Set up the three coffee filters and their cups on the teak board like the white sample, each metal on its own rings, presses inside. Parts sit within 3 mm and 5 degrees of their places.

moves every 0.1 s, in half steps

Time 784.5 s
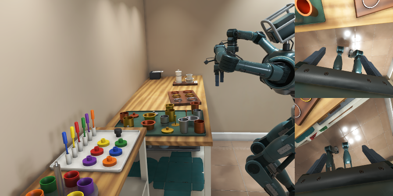C515 R651574729501600500548500588110e713532767 L610594660500600500548500588110e602550587

hold
R488500508505502507500
R467498520509506516500
R453494529513510525500
R447490536519512528500
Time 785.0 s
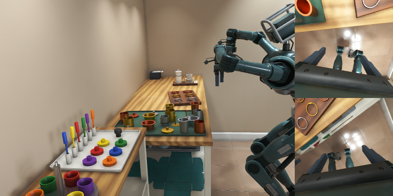C515 R643573733487599508553500585110e713532767 L610594660500600500548500588110e602550587

R447486540520512531500
R446482542522512531500e505490495
R454478543521512529500e508488493
R461476539519510526500
R474482527512508519500
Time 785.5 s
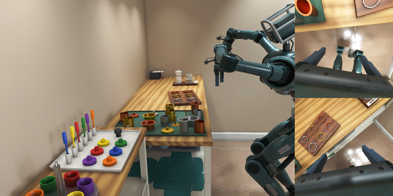C515 R631568743466590526561500579110e714530766 L610594660500600500548500588110e602550587

R489492512
R498498502502500502500
R500500500
hold
R500494500e500492500 L500496500e500494500
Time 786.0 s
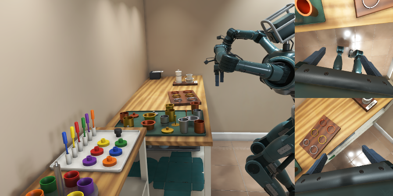C515 R630567745463588529562500578110e715530766 L610594660500600500548500588110e602550587

R500482500e498480500 L500482500e500482500
R500466500e498466500 L500466500e500466500
R500454500e498456498 L500454500e500456500
R500446500e498452498 L500446500e502452500
R500450500e498454498 L500448500e500454500
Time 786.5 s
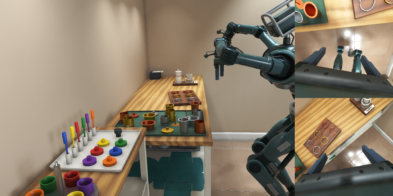C515 R630557745463588529562500578110e715521765 L610584660500600500548500588110e602541587

R500456500e500456500 L500456500e500456500
R500460500e500458500 L500460500e500458500
R500468500e500462502 L500468500e500462500
R500480500e500472502 L500480500e498472500
hold
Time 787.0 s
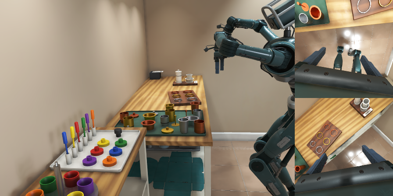C515 R630548745463588529562500578110e715510765 L610574660500600500548500588110e602530587

hold
R500500500
hold
hold
B501501503
B503503509
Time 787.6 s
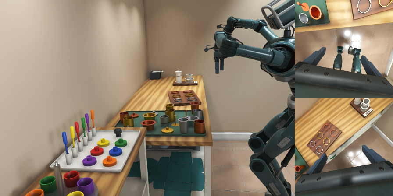C515 R630548745463588529562500579110e714510765 L610574659500600500547500588110e602530586

B506505518
B510508528
B513512538
B516514545
B518516553
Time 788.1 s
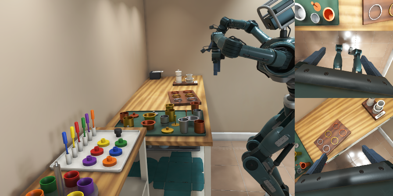C515 R611548732460588524552500585110e693510763 L602574645500600500537500593110e602530572

B520519560
B522521566
B524523571
B525524575
B526524577
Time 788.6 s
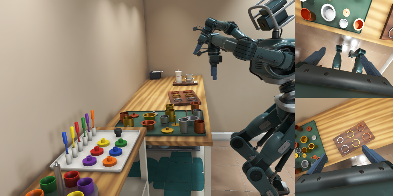C515 R576548698455588513529500596110e648510748 L589574612500600500512500599110e608530541

B526525579
B526526580
B527526581
B527525581
B526524577
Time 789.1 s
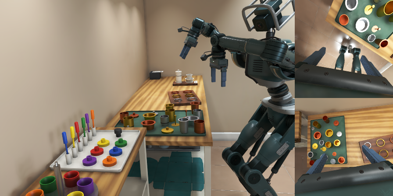C515 R550548653453588501502500600110e601510717 L586574573500600501485499599110e626530507

B524523573
B523522569
B521520563
B519518557
B517515550
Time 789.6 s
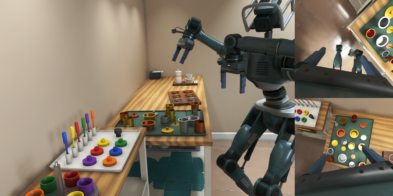C515 R537548600455588487474500596110e570510681 L594574534500600501457499590110e648530484

B514513542
B511510533
B509508525
B506505517
hold
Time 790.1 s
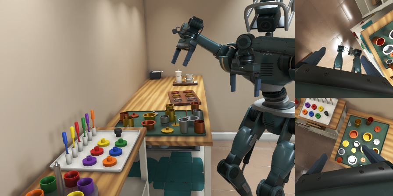C515 R536548578457588482463500593110e560510662 L600574519500600501447499585110e660530475

hold
hold
hold
hold
hold
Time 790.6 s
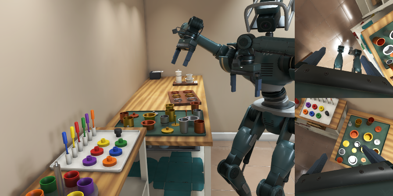C515 R536548578457588482462500593110e560510662 L600574519500600500447500585110e660530475

hold
R492510500500500498486
R481524502
R466544507503500495500
R453562509504500491500
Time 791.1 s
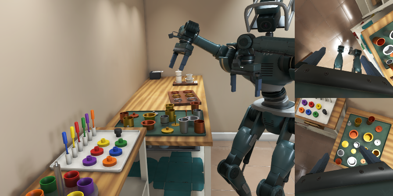C515 R532553579458589483462500593096e558513662 L600574519500600500447500585110e660530475

R443576508504502489500
R434584511504502489500
R434586511504500489500e481536492
R432588512505500487500
R434586511505502487500
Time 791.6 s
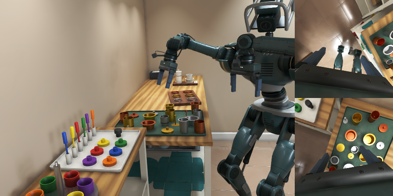C515 R513578582471595488463500593096e552523660 L600574519500600500447500585110e660530475

R434588511504502489500
R434586511504500489500
R436584511504500489500
R441576508504502489500
R449566508504502491500
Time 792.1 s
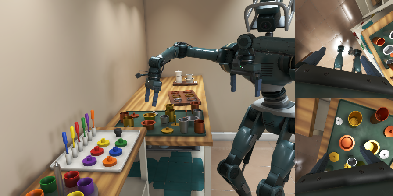C515 R496600584482598493465500594096e547535652 L600574519500600500447500585110e660530475

R464546505501500494500
R477530503500500498500
R487514501
hold
hold
